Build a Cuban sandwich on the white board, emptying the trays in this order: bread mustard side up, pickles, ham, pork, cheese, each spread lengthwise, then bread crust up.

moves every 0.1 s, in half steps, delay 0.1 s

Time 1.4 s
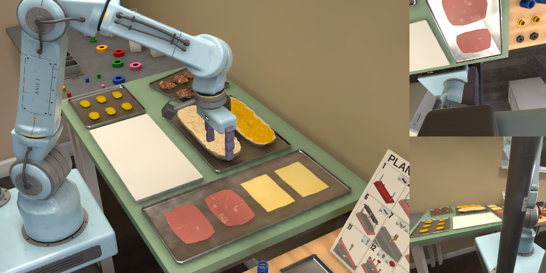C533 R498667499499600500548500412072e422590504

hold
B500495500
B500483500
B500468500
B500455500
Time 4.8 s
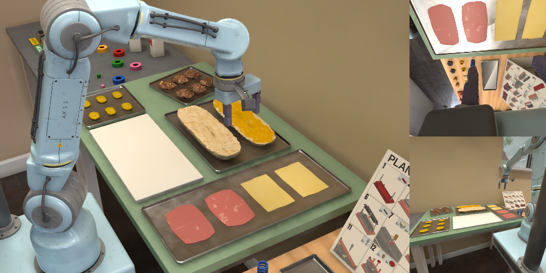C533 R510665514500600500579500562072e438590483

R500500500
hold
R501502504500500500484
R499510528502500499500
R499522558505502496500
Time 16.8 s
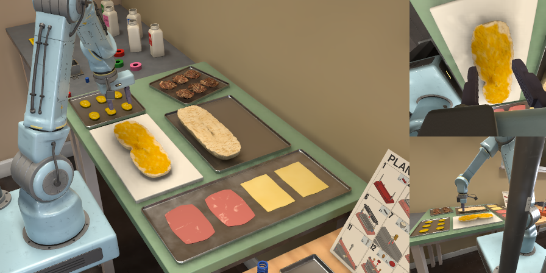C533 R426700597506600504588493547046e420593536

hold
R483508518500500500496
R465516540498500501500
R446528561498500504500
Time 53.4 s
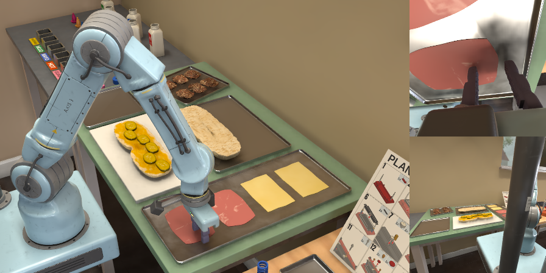C533 R487726490498600502547503412036e450602491

hold
hold
hold
R500502500500500500470
hold
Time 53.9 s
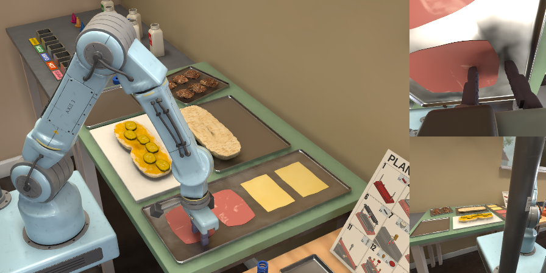C533 R487727490499600502547503412034e450603491

hold
hold
hold
hold
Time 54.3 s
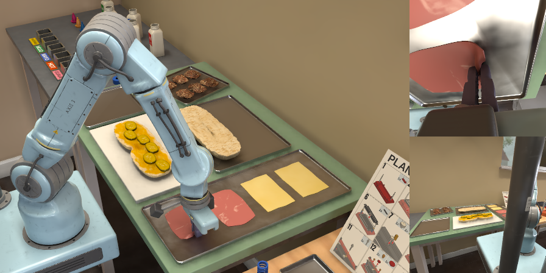C533 R487727490499600502547503412004e450603491

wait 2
R500486503
R498468507
R490448520
R483436533
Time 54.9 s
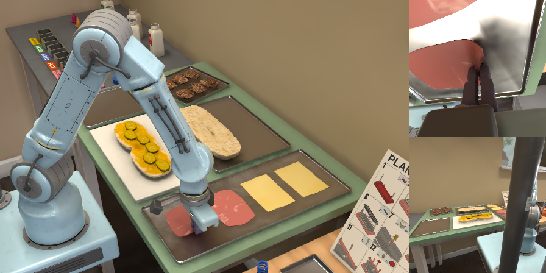C533 R486722491499600502547503412004e445599493

R477424543
R477420545
R475420547500500500500
R477422545
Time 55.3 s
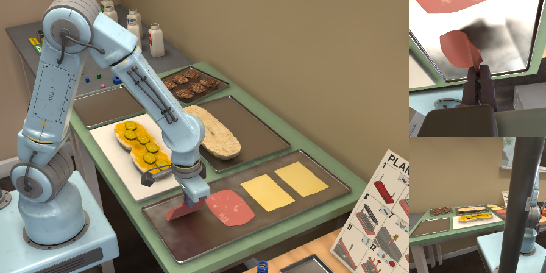C533 R482706500499600502547502412004e427591501

R480432540
R483446531
R491470517
hold
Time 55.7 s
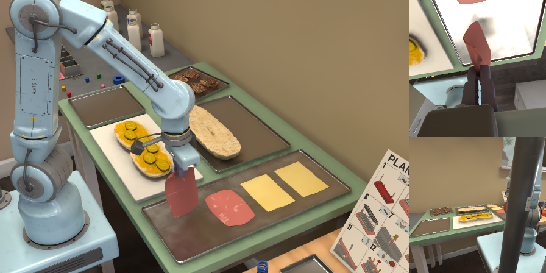C533 R478692508499600502547502412004e415588505

hold
hold
R500500500
hold
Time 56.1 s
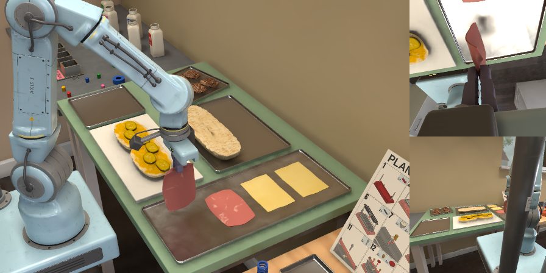C533 R477692508499600502547502412004e416588505

hold
hold
hold
R498498504
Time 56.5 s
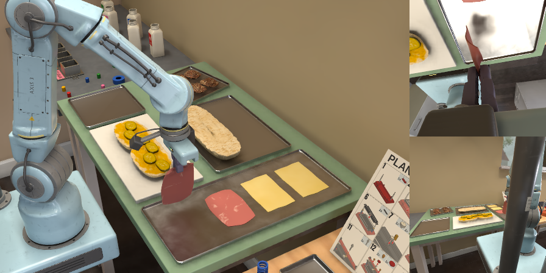C533 R478692508499600502547502412004e416588505

R490484523
R479470549503500500500
R465466580504500502500
R455472602505500504500
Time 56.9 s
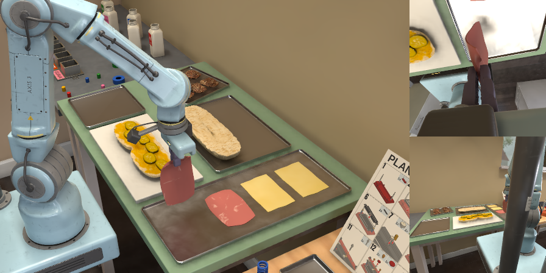C533 R474688515499600503547503412004e409587508

R450478616505500504500
R449484617505500504500
R449490617508500504500
R450494619508500504500
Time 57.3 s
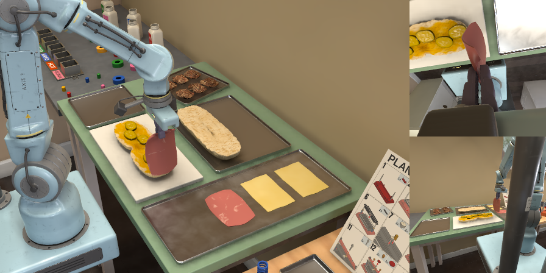C533 R463683539496600506547507412004e402587511

R448498620505498504500
R448504620505498504500
R451514610507500502500
R459530594
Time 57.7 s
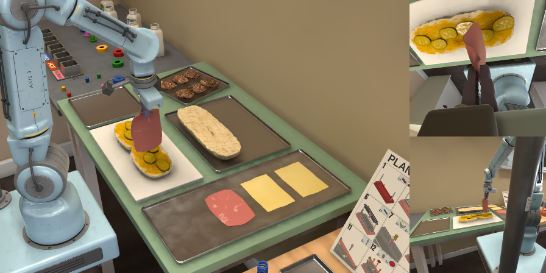C533 R452684564494599510547511412004e406587514

R480552550504500502500
R506566501e563512507
R520566467
R525560453
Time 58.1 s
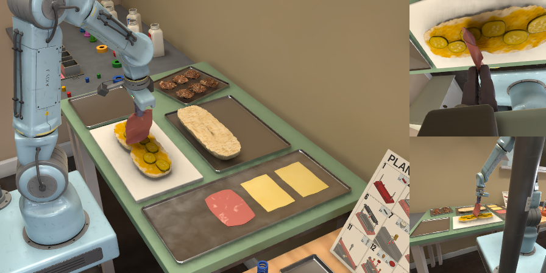C533 R449695572493599512547514413004e419590516

R526556448
R527552447
R530550444
R530546444
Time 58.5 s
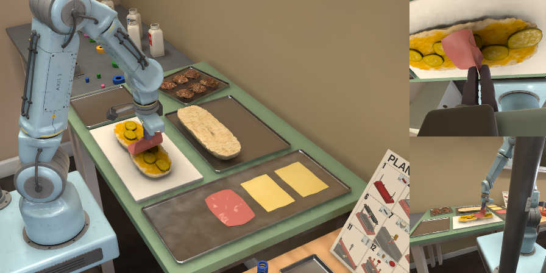C533 R455707561493599513547514413004e429592515

R527542449
R523534455499502498520
R513520475
hold
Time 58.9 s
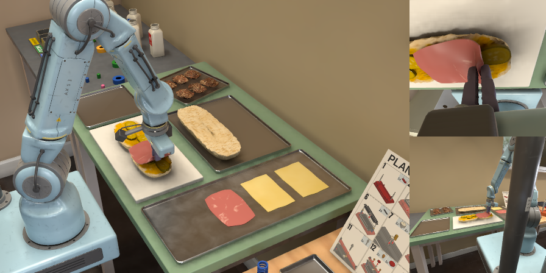C533 R461715550494599512546514412013e436595513

R500500500
hold
hold
hold
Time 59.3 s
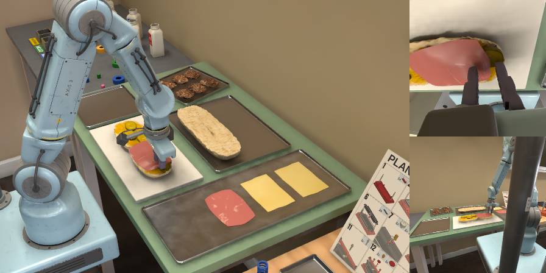C533 R461715550494599512546514412024e436594513

hold
R502482499
R508466494500500500512
R530464470497500500500
R559472445
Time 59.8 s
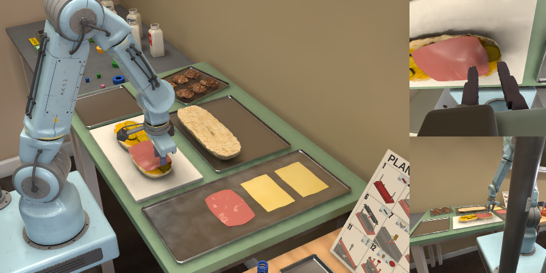C533 R463710548494599511546513412036e431593510

R580482427496500498500
R590492416495500496500
R593502414495502496500
R593510411493502498500
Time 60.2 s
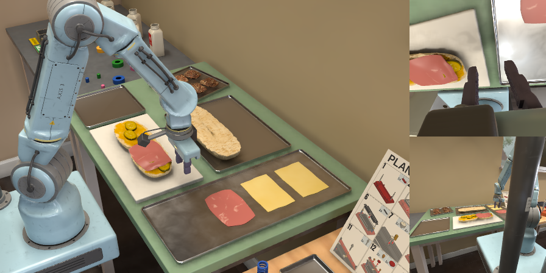C533 R482708531496600509546509412036e436595503

R593514411493502498500e558528458
R593520414495500496500
R590528416495500496500
R583536421495502496500
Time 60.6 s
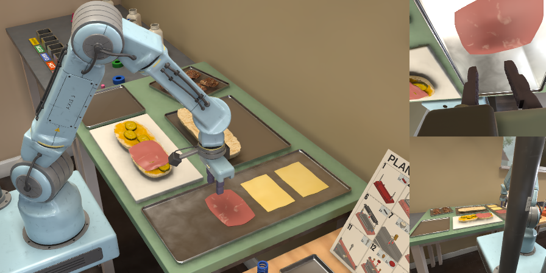C533 R502712512497600505546505411036e449601495

R565540440495502496500
R541540461
R519526485
hold
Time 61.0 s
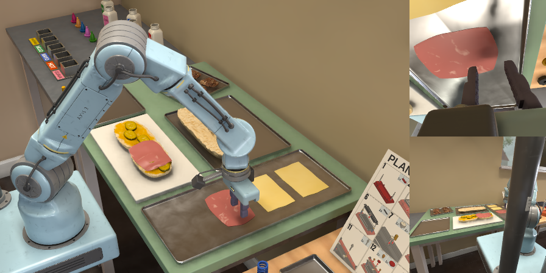C533 R512719503499600502545503411036e458608491

hold
hold
R501516502
R500532503
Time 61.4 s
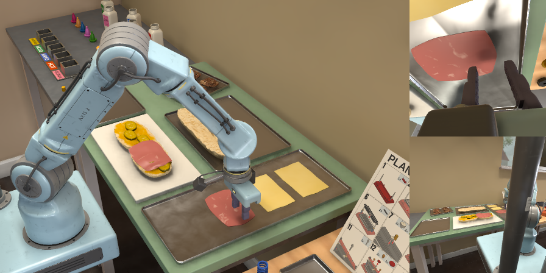C533 R512720503499600502545502411036e459609491

R500536503
R501528502
R500516500
hold
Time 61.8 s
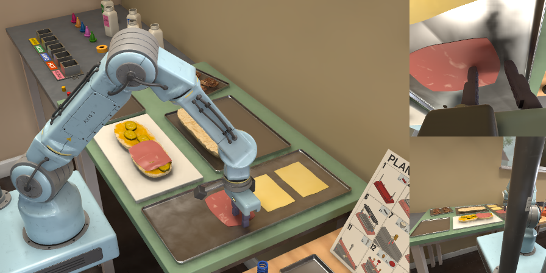C533 R512727504499600502545503411036e463612491

R500500500
hold
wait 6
R500500500500500500470
R500502500
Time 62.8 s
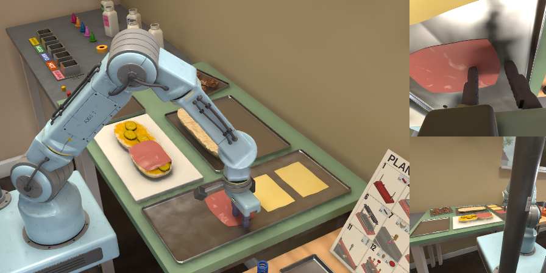C533 R512727504499600502545503411036e463612491

R500504500
hold
hold
hold
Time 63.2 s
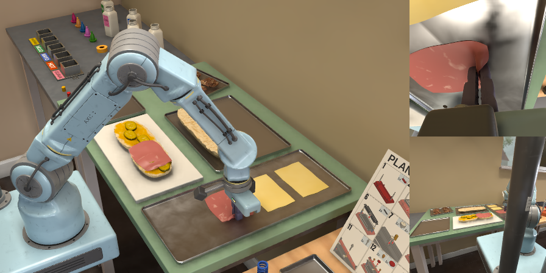C533 R512727504499600502545502411004e463612491

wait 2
R500486503
R496466508
R487446525
R479434541
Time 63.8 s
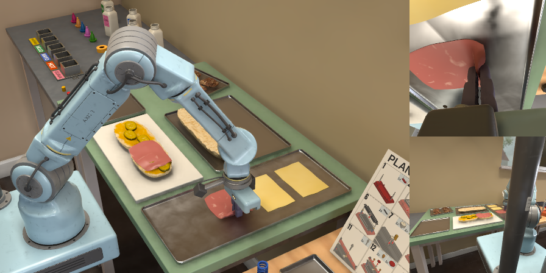C533 R511722505499600502545502411004e458608493

R474426552
R471422555
R471420555
R473424553
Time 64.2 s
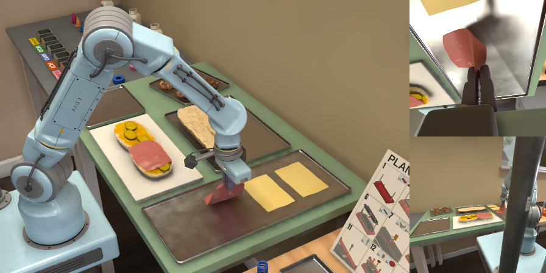C533 R506706516499600502545502411004e446599499

R477434545
R482446539
R489468521
hold
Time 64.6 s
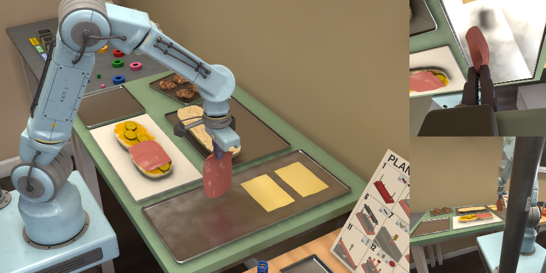C533 R501692525499600502545502411004e437595503

R500500500
hold
hold
hold
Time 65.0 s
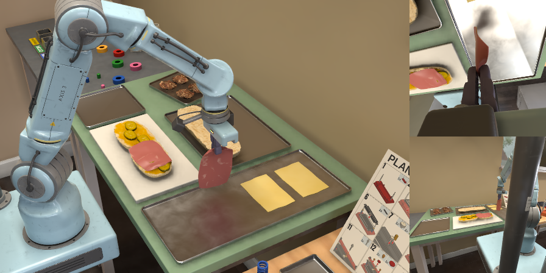C533 R501692525499600502545502411004e437595503

hold
hold
hold
R483486521
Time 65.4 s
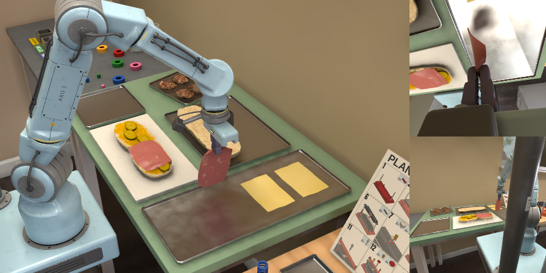C533 R501692525499600502545502411004e437595503

R462472546501500502500
R437468573
R424476588504498502500
R416482597505498504500
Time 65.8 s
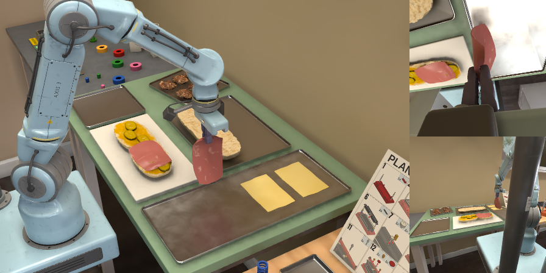C533 R491687536499600503545503411004e427591508

R417484599
R415488600504500502500
R414492601505500504500
R415492600505498504500
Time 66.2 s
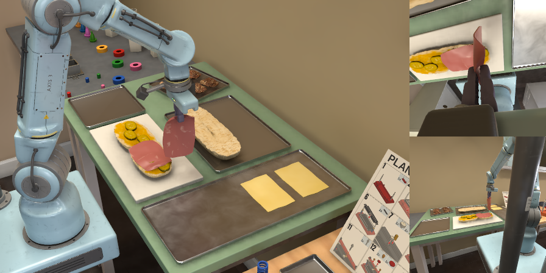C533 R473684557497600506546507411004e419589513

R415494600505498504500
R414498598
R415500600504500502500
R416502602505500504500e518506527
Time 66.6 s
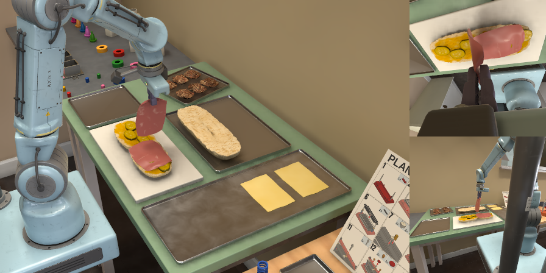C533 R454683579495600508546510412004e417589518

R417504599505498504500e527510532
R420512596504498502500
R426524587504500502500
R457546546
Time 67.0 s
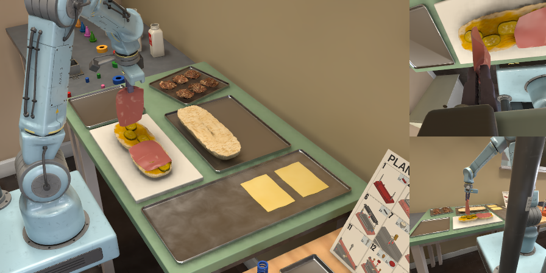C533 R436685600494599511547513413004e423592528

R493564500
R519568468
R526564455
R528556448
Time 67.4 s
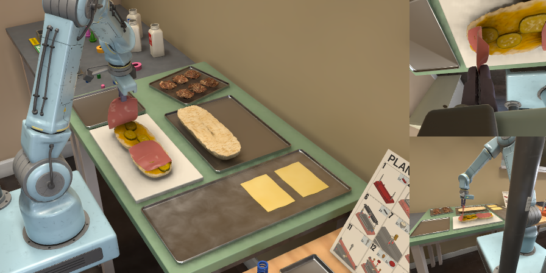C533 R435698599493599512546514413004e428594531

R529554445
R532552443
R530548444
R528542448
